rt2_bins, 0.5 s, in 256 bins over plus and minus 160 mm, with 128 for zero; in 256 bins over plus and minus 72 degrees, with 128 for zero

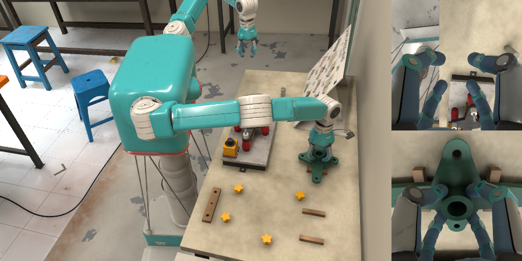R 589 -138 43, -1 -1 -100, -83 -56 1, 35, tips 0 -24 124, 25 0 124, 0 25 123, -25 0 123. L 338 323 211, -1 0 -100, 77 63 -1, 41, tips 0 27 123, 27 0 123, 0 -27 123, -27 0 123. Base. Camera 361 -1049 983, -17 74 -66, 99 11 -13

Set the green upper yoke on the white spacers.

0 128 128 128 128 128 128 222 128 157 107 95 128 97 128 95 98 161 128 99 128 128 128 128 128 128 172 128 128 128 128 128 128 128 128 128 128 128 128 128 128 128
